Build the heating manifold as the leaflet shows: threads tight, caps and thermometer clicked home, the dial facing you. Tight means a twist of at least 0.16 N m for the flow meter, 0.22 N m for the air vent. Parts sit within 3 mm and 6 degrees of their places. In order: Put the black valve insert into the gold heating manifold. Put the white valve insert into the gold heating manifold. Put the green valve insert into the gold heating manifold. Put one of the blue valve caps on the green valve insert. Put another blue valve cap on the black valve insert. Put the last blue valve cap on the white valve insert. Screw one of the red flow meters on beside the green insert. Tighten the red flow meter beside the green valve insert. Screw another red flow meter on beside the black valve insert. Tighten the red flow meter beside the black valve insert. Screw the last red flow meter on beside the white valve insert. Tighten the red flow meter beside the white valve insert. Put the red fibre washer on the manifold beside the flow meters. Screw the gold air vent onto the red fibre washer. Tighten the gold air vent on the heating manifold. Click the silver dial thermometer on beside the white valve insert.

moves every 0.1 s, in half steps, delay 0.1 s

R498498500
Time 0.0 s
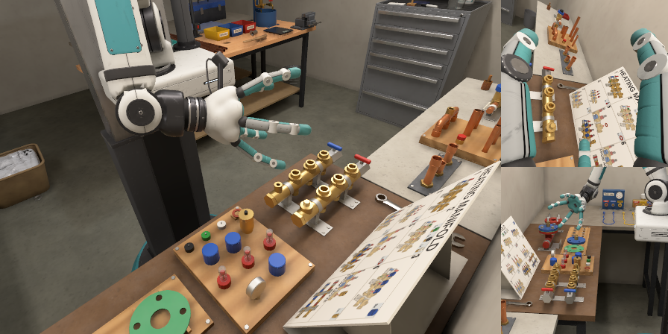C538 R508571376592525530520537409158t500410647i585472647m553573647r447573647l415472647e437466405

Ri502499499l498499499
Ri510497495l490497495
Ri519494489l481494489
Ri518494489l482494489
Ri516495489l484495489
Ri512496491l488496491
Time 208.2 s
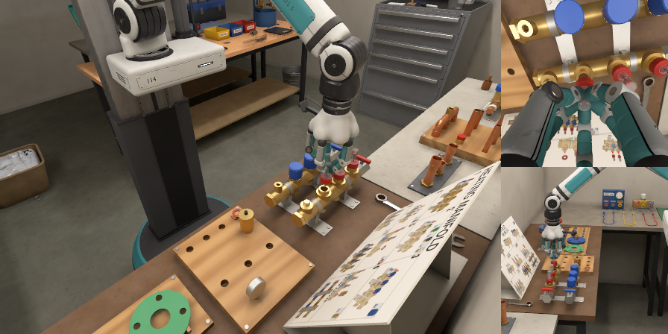C538 R539612390500600500593500463010t500487646i513496645m508510646r492511646l487496645e472490441

hold
R498498500
Rt500515491
R496498499
hold
hold
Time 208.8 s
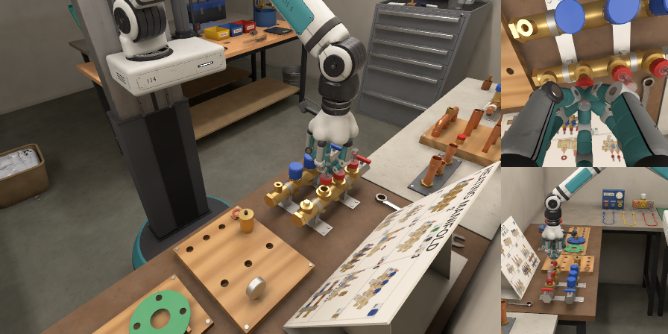C538 R539612390500600500593500463010t500487646i513496645m508510646r492511646l487496645e472490441

hold
R496508501
R496518501
R496520501
R496514501498500500500i485505491
R496506501
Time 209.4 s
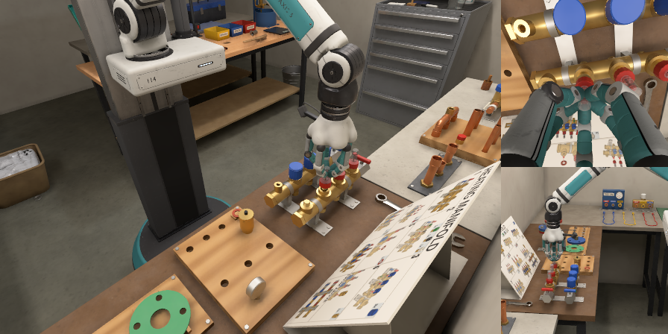C538 R539615390500600500593500463010t500487646i513496645m508510646r492511646l487496645e473492440

R498500500500500500500
R496498501
hold
hold
hold
R496498501500522500500t500512492i489503493m490487490r508487491l513504492
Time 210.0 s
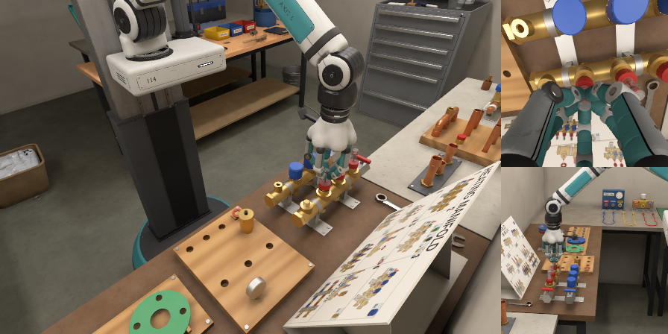C538 R538617390500600500593500463010t500487646i513496645m508511646r492511646l487496645e473492440

R496498501500548500500t500510494i491503495m492489492r506489493l511503494
R496498501500574500500t500509495i493502496m493490493r505491494l509502495
R496498501500594500500t500508495i494502497m493491494r504491495l508502495
R496498501500604500500
R496498501500606500500i495502497m493492494r504491495l508501496
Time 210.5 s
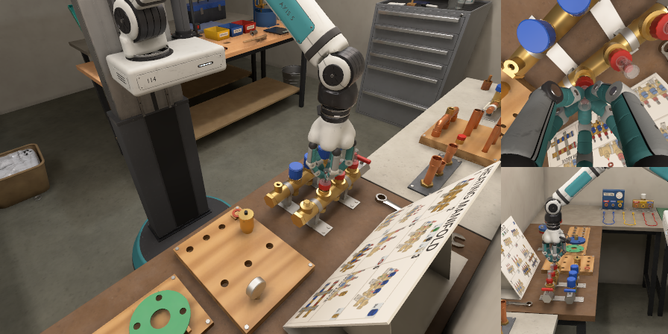C538 R538617390500600500554500416011t500487646i513496645m508511646r492511646l487496645e474492440

R496498501500606500500i494502497m493491494
R496498501500606498500t500509495i493503496m492490493r505490494l509501495
R496498501500606498500t500510495i492503496l510502495
R496498501500606500500
R496498501500606500500
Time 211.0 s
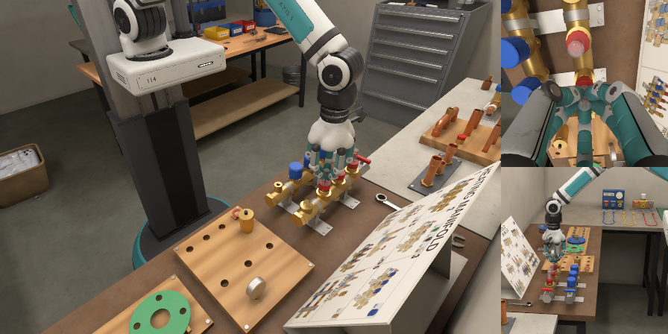C538 R538617390500600500458500409011t500487646i513495646m509510646r492511646l487496645e473492440

R496498501500606500500
R496498501500606500500t500509495i494503497m492492494r504491495l508501496
R496498501500604500500t500508495i495502497m493492494r503492496l507501496
R496498501500604500500m493493494l506501496
R496500501500602500500t500506497i497502498m495495496r502495497l505500497
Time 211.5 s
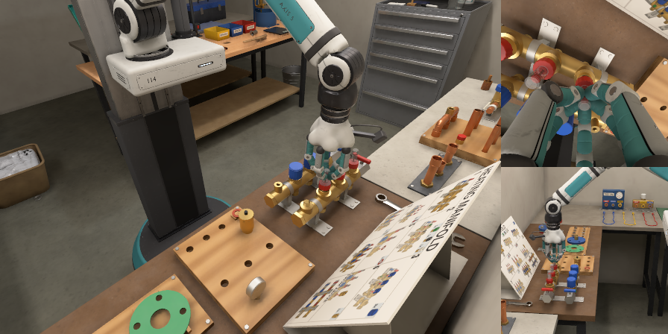C538 R538617390500600500401500485011t500486646i513495646m509510646r492511646l487496646e473492440

R498498500500584500500t500502499i499501499m498498499r501498499l502500499
R498498500500556500500t500500501i501500500m500501500r500501500l500500501
R498498500500510500500t500499500m500501500
R498498500500464500500i501500500m500501500r499501500l499500500
R498498500500428500500t500499499i501500500m501501500
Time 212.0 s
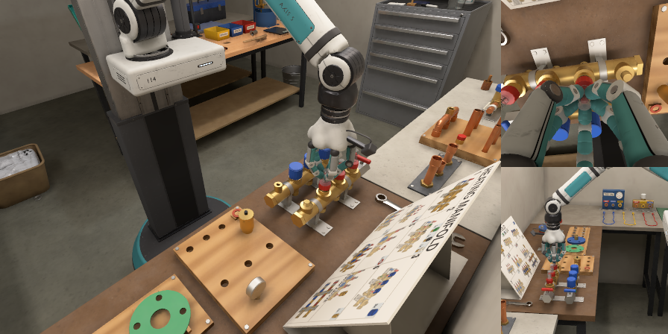C538 R538617390500600500405500530014t500485647i515495646m509512646r492512646l486495647e474493440

R498498500500406500500t500497500i503499500m502502500r498502500l497499499
R498498500500396498500t500495500i505498500m503504500r497504500l495498500
R498498500500394498500
R498496498500396500500i502499501
R496498501500396500500i501500501m501502500
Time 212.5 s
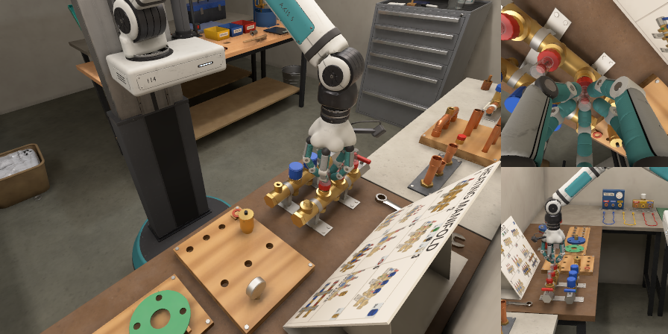C538 R539617390500600500417500444023t500480646i519493646m512515646r489516646l481494646e474493440

R496498501500396500500
R498498500500396500500r499501500
R498498500500394500500
R498498500500394500500
R498496500500396500500
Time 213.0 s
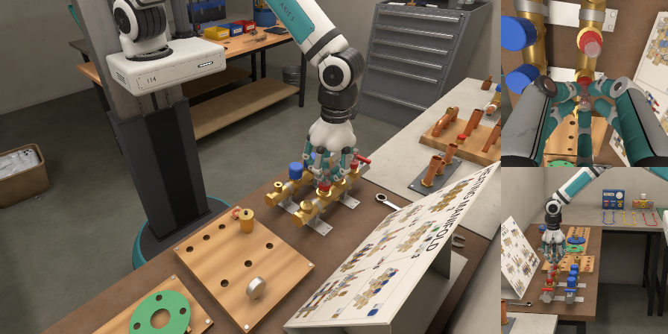C538 R539617390500600500502500400026t500479646i520493647m513517646r488517646l480493646e474493440

R496496501500396500500
R496498501500396500500
R498498498500396500500
R498498500500396500500
R496498501500396500500
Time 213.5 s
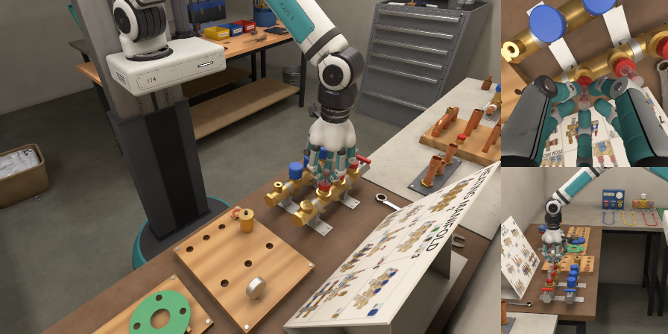C538 R539617390500600500584500446026t500479646i520493647m513517646r488517646l480493646e474492440

R496498501500394500500
R498498500500394500500
R498498500500396500500
R496498501500396500500
R496498501500396500500
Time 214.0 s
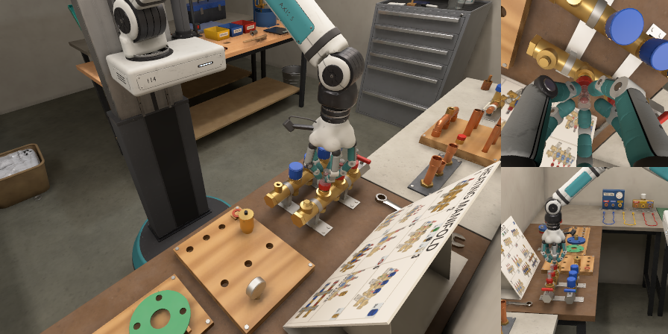C538 R539617390500600500591500542026t500479646i520493647m513517646r488517646l480493646e474493440

R498498500500396500500
R498498500500396500500
R498498500500394500500
R496498501500394500500
R496498501500396500500
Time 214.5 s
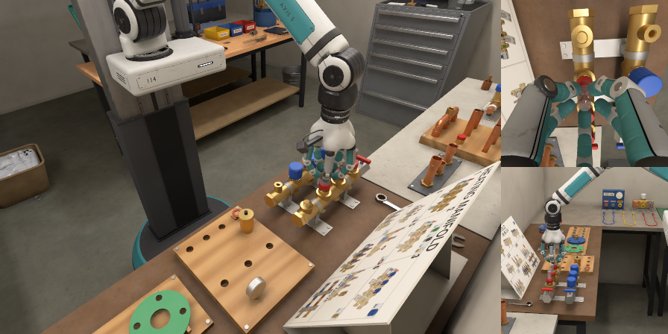C538 R539617390500600500515500599026t500479646i520493647m513517646r488517646l480493646e474493440

R498496500500396500500
R498496500500410500500t500504500i496501500m498497500r502497500l503501500
R498498500500432498500t500505500i495502500m497497500l504502500
R496498501500460498500t500505500i495502500m497497500r502496500
R496498499500484500500t500504500i496501500m497496500r502496500l504502500
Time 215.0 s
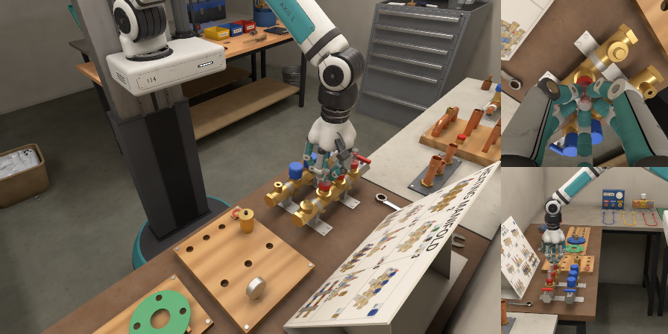C538 R539617390500600500439500580020t500483647i517495647m511515646r489515646l483495646e474493440

Rt500501499i498501499m499499499r501499499l502500499
R498498500t500505498i492502496m496494497r504495497l507502497
Rt500509495i487504492m492490493r508490493l513504493
Rt500512493i483505489m490486490r510487490l516505490
Rt500511494i484505490r509488491
R496494503t500508496i488504493m493491493r506491494l511503493
Rt500506496i490504494m494492494r505493495l509503494
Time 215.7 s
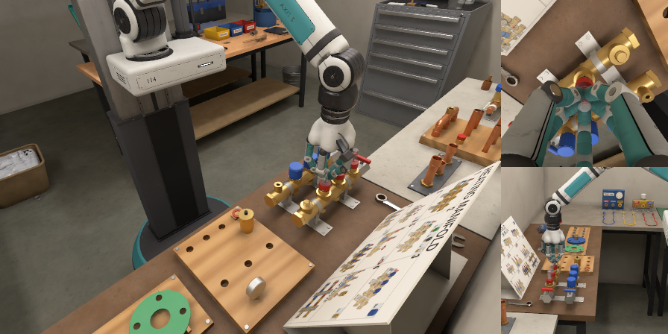C538 R539617390500600500437500577011t500487645i512496645m508511645r492511645l487496645e474493440

Rt500507496i489504494
Rt500508495i488504492m493491493r507491494l511504493
Rt500510495i486505491m491489492r508490493l513505492
R498494500500506500500t500511494i484506490m491488491r509489492l514505491
R498494500500528500500
R496494503500554500500t500510494i485505491m491489492r508489492l514504492
R496494503500578498500t500509495i487505492m492490492r507490493l512503493
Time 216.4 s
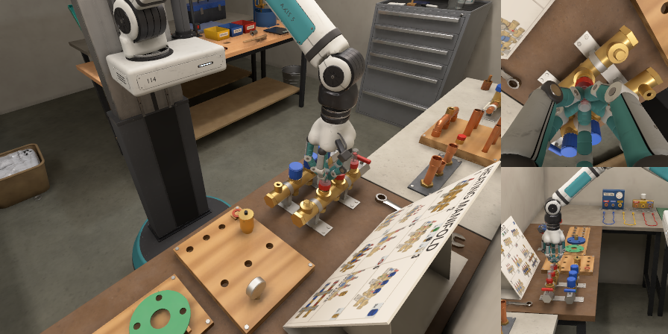C538 R539617390499600500444500583011t500487645i512496645m508511645r492511645l487496645e474493440

R498494500500596498500t500510494i485506490m490488491r508489492l514504491
R498494500500604500500
R498494502500606500500m490489491
R498494502500606500500l514504492
R498494500500604500500
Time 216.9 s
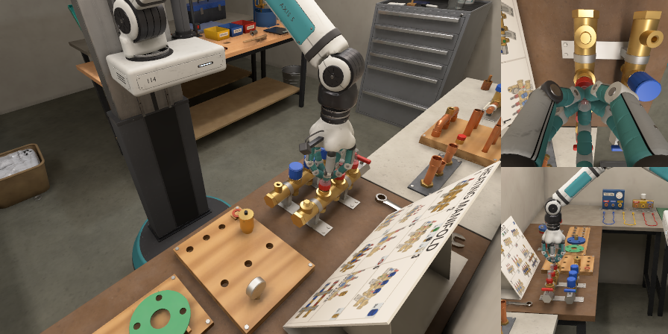C538 R539617390500600500528500596011t500487646i512495646m508511645r492511645l487496645e474493440

R498494500500604500500
R498494500500606498500
R498494500500606498500
R498494500500604500500
R498494500500604500500
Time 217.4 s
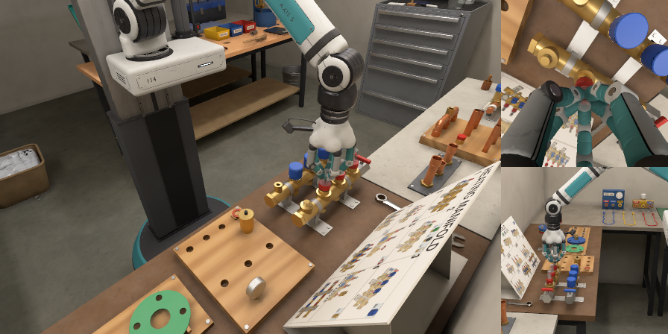C538 R538617390500600500596500529011t500487645i512496645m508511645r492511645l487496645e474493440

R498494500500604500500
R498494500500606498500
R498494500500606498500i486506491r507489492
R498494500500604500500
R498494500500604500500
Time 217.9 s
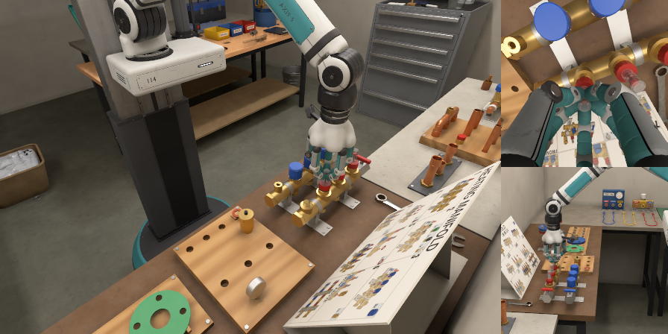C538 R539617390500600500577500436011t500487645i512496645m508511645r492511645l487496645e474493440

R498494500500604500500
R496494501500606498500
R496494501500606498500
R498494500500604500500
R498494500500604500500
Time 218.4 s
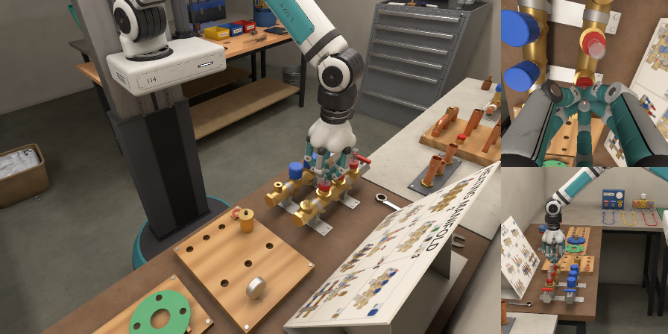C538 R539617390500600500489500401011t500487645i512496645m508511645r492511645l487496645e474493440

R496494501500606500500
R496494501500606500500
R496494501500604500500
R496494501498604500500
R496494501498604500500
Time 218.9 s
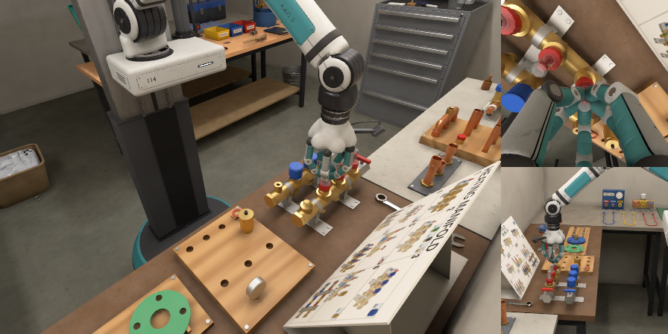C538 R539617390500600500411500455011t500487645i512496645m508511645r492511645l487496645e474493440

R496494501500602500500t500508496i489505493m492491493r506491494l511503493
R496494501500586498500t500503499i496502498m497496498r503496498l504501498
R496494501500562500500t500499500i501500500m500501500r500501500l499500500
R496494503500516500500
R498496500500468500500t500500499m500501499r499500499
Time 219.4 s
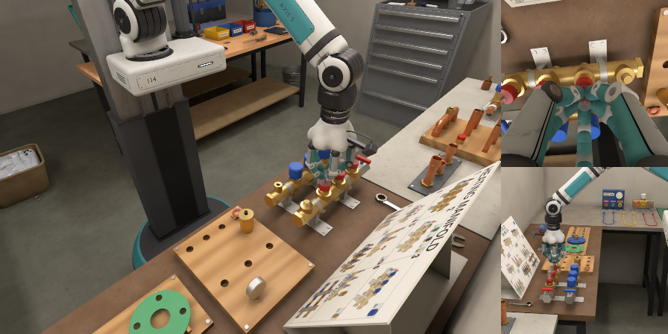C538 R539617390500600500407500536013t500486646i513495646m509511646r492512645l486496646e474493440

R498496500500430500500t500500499i500500499r499501499l499500499
R496498501500408500500t500498500i502499500m502502500r498502500l498499500
R496498501500398500500t500496500i503499500m502503500r498503500l496499500
R496498501500396500500t500497500m502502500r499502500l497499500
R498498500500394500500t500497500i503499500r499501501l497499500
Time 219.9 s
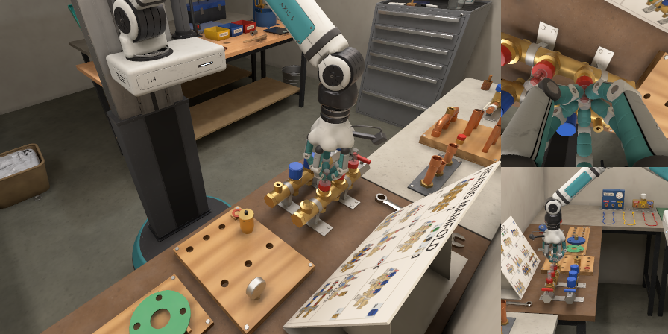C538 R538617390500600500404500473018t500483646i516495646m510514645r489514645l484495645e474493440

R498498500500394500500m501501501r499501502l498499501
R498498500500396500500t500498500i502499500m501502501r499502501
R496498501502396500500t500499501r499501501l499499501
R496498501502396500500t500499501i501500501
R496498501500396500500r500501500
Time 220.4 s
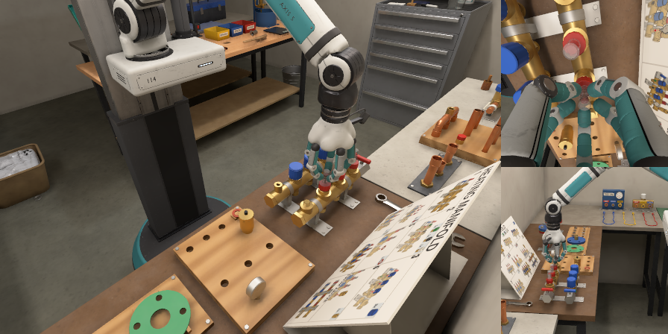C538 R539617390500600500470500404024t500480646i519494646m512516646r488516646l481494646e474493440

R498498500500396500500
R498498500500394500500
R498498500500394500500
R498498500500396500500
R498498500500396500500
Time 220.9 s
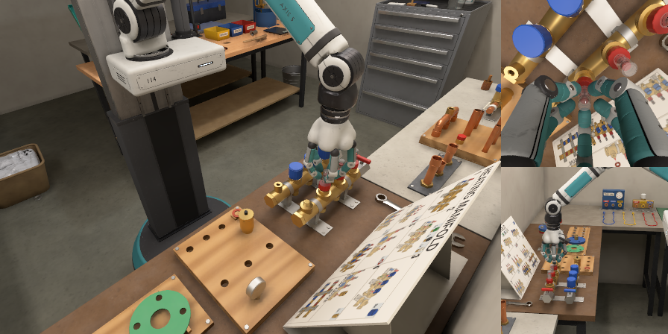C538 R539617390500600500564500423025t500479647i520494647m512517646r488517646l481493646e474493440

R496498501500396500500
R496496501500396500500
R496496501500396500500
R498498500500394500500
R498498500500394500500
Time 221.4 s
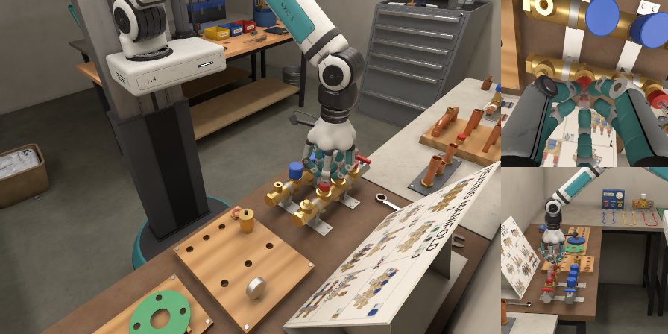C538 R538617390500600500599500511025t500479647i520494647m512517646r488517646l481493646e474493440

R498498500500396500500
R496498501500396500500
R496498501500396500500
R498498500500396500500
R498498500500396500500
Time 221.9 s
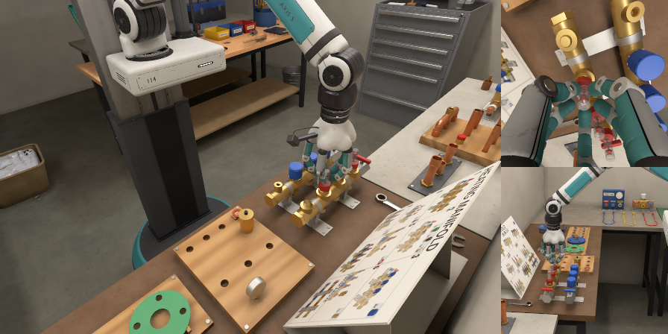C538 R538617390500600500545500589025t500479647i520494647m512517646r488517646l481493646e474493440

R496498501500396500500
R496496501500396500500i499500500
R498496498500408500500t500504500i496501500m498498500r502497500l503501500
R498498500500428500500t500505500i495502500m498497500l504502500
R496498501500456500500t500505500i495502499m498497500r502496500l505502500
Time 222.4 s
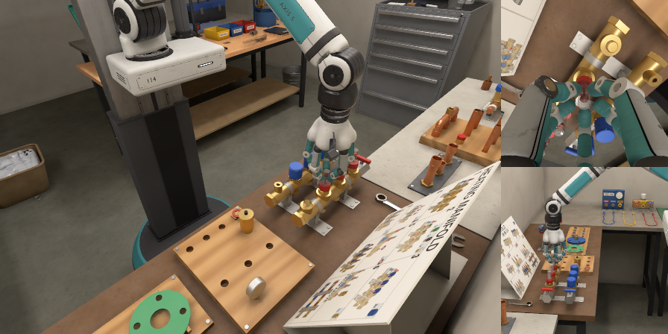C538 R539617390500600500454500589024t500480647i519494647m512517646r488517646l481494647e474493440

R496498501500482500500t500504500m498496500r502496500l504501500
Rt500502499i496501498m499498499r501498499l503501498
R498498500t500506496i490503495m495493495r505493495l508503495
Rt500508495i488504494m494492494r506492494l510503494
R498496500500514498500t500508496i488504494
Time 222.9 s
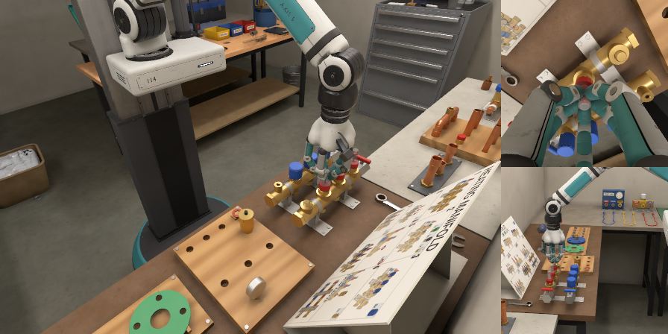C538 R539617390499600500437500577013t500485646i514496646m509512645r491512645l486496646e474493440

R498496500500536498500i488503493m495493495r506492495l510503494
R496496501500564500500
R496496501500588500500r505492495l510501494
R498496500500600500500t500508496i488504493m494493495r505491494l511501494
R498496500500604498500t500509495i486505492m493491494r506490493l513502493
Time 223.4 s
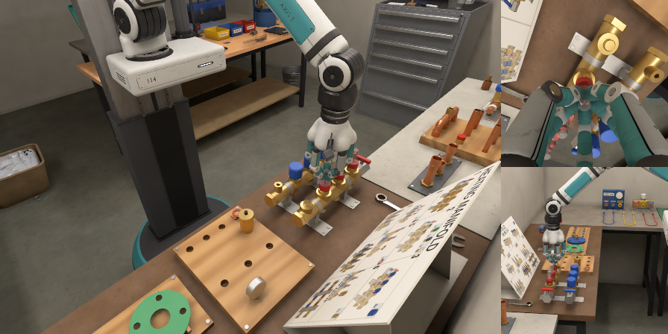C538 R539617390500600500477500597011t500486646i513496646m508511644r492511645l487497645e474493440

R498496500500606498500t500511493i484506489m491489492r508487491l515503491
R498496500500606500500
R498496500500604500500t500510494
R498496500500604500500
R498496500500606498500
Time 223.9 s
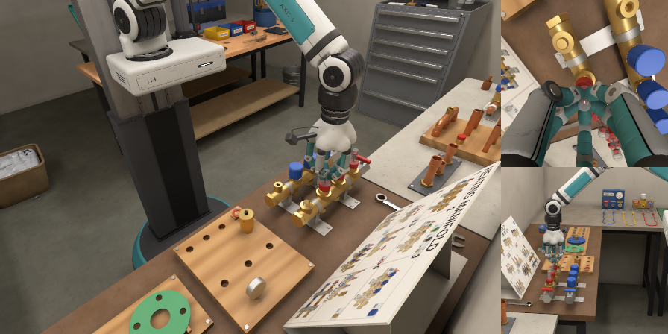C538 R539617390499600500568501573010t500487645i512496646m508511644r492511645l487496645e474493440

R498496500500606498500
R498496500500604500500
R498496500500604500500
R498496500500606500500
R496496501500606498500
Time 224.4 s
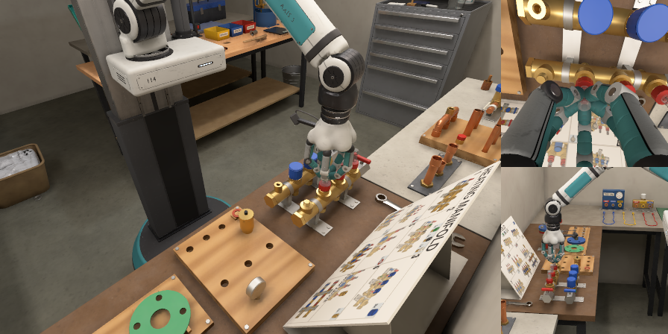C538 R539617390499600500598501483010t500487645i512496645m508511644r492511645l487496645e474493440

R496496501500604498500r507487491l515502491
R498496500500604500500
R498496500500604500500
R496496501500604500500
R496496501500606498500
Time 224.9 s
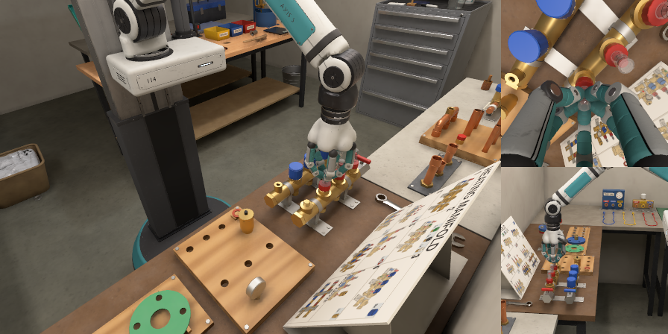C538 R539617390499600500539500408010t500487645i512496645m508511644r492511645l487496645e474493440

R496496501500606498500
R496496501500604500500
R496496501500604500500
R496496501500606500500
R496496501500606500500
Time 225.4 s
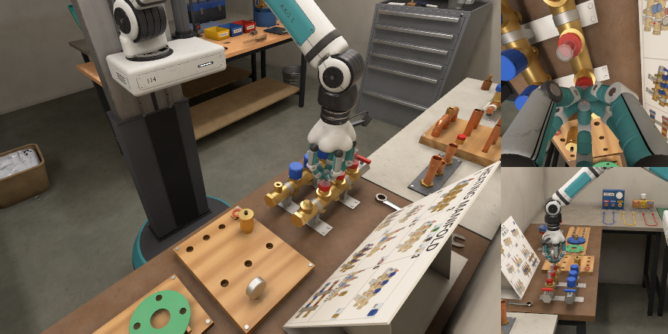C538 R539617390500600500445500417010t500487645i512496645m508511644r492511645l487496645e474493440

R498496502500604500500
R498496502500604500500
R496496501500604500500
R496496501500598500500t500506497i490504494m495494496r504492495l509501495
R498496502498578500500t500501499i498501499m499499499r501499499l502500499
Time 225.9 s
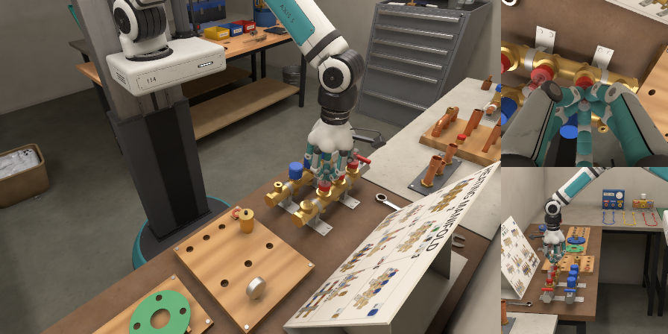C538 R538618390500600500400500501010t500487645i512496645m508511644r492511645l487496645e474493440

R498496502498544500500t500499500i501500500m500501500r500501500l499500500
R498496500500496500500m500501500
R496496501500452500500r499500500l499499500
R496496501500420500500t500499499i500500499m500501499
R498498500500402500500t500497499i503499499m502502499r498502499l497499499
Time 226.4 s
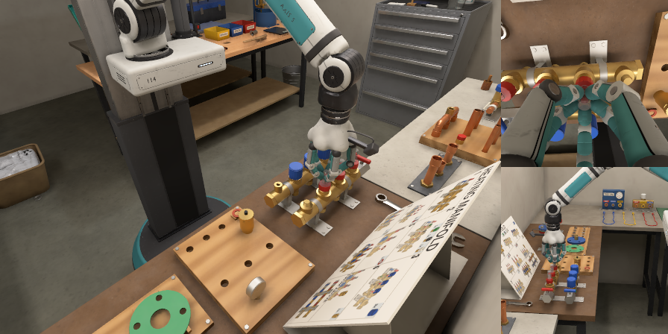C538 R538617390499600500402499521014t500485646i515496646m509512645r491512645l485496646e474493440

R498498500502396500500t500497499m502502499
R498498500502394500500t500498500m502502500r499502500l498500500
R496498501500396500500t500498501i503499501m501502501r499502501l498499501
R496498501500396500500t500498501m501502502r499502502l498499501
R498498500500396500500t500498501i502499501l498499501
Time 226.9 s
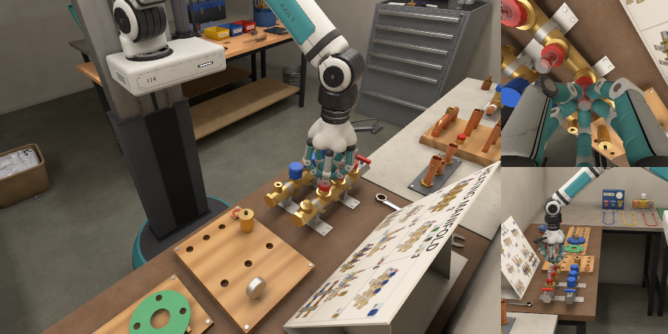C538 R539617390499600500427499432020t500481645i518495645m511515644r490514645l483495645e474493440

R498498500500396500500m501501501r499502501
R498498500502394500500m501501501
R496496501502394500500
R496498499500396500500
R498498498500396500500r499500500
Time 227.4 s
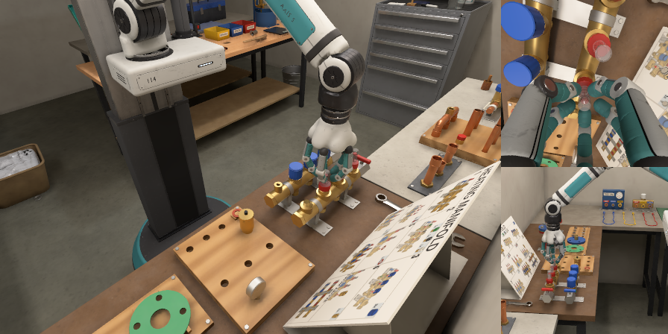C538 R539617390500600500518500402025t500480646i519494646m512517646r488517646l481494646e474493440

R498498500500396500500
R498498500500396500500
R496496501500396500500
R496498501500394500500
R498498500500394500500
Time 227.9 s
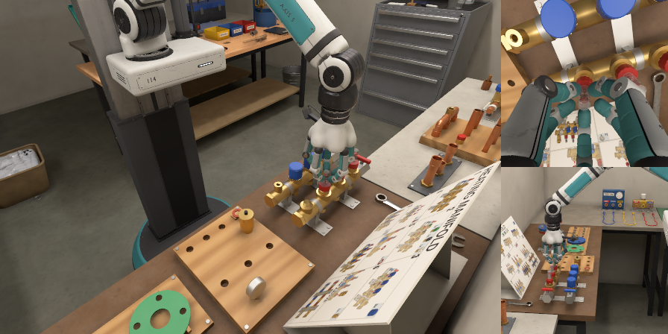C538 R539617390500600500592500460025t500480646i519494646m512517647r487517646l481494646e474493440

R498498500500396500500
R498498500500396500500
R496498501500396500500
R496498501500396500500
R496496501500396500500
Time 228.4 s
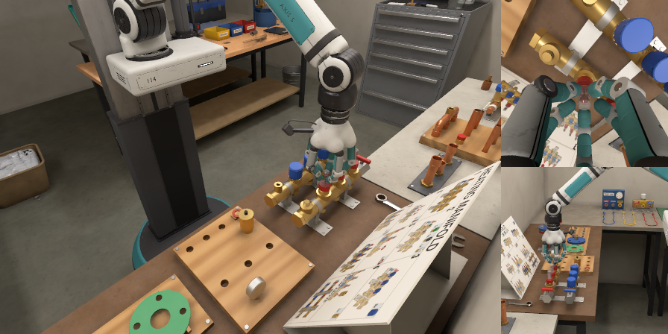C538 R539617390500600500583500555025t500480646i519494646m512517647r487517646l481494646e474493440

R498498500500396500500
R498498500500394500500
R496498501500394500500
R496496501500396500500
R498498500500400500500t500501500i499500500m499499500r501499500
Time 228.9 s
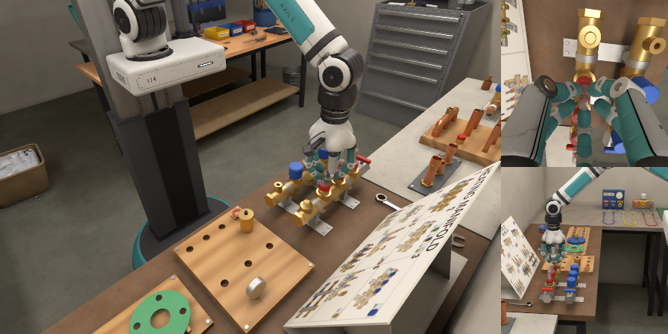C538 R539617390500600500499500600025t500480646i519494646m512517647r487517646l481494646e474493440

R498498500500416500500t500504500i496501500m497496500r503497500l503501500
R498498500500438500500
R496498501500466500500t500504500i496501500m497496500r503496500l504501500
R496498501t500503500i497501500m498497500l504501500
Rt500502499i497501498m498497498r502497498l503501499
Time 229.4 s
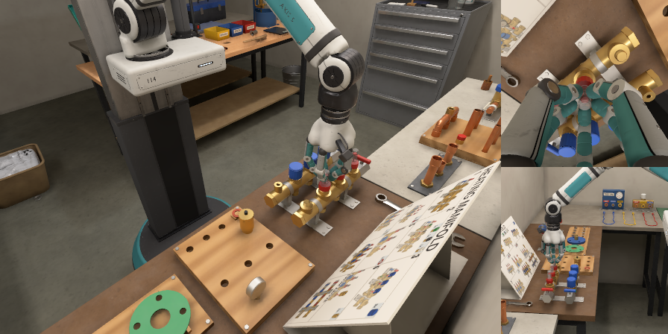C538 R539617390500600500437500577017t500484646i516495646m510513647r490514646l483495646e474493440

Rt500506497i491503495m494492495r505493495l508503496
R498498500500504500500t500510494i486504492m491488491r508489492l513504492
R498496500500522500500t500513492i483506489m489485488r510486489l516505489
R498496500500546498500i483506489l516505489
R498496500500574498500
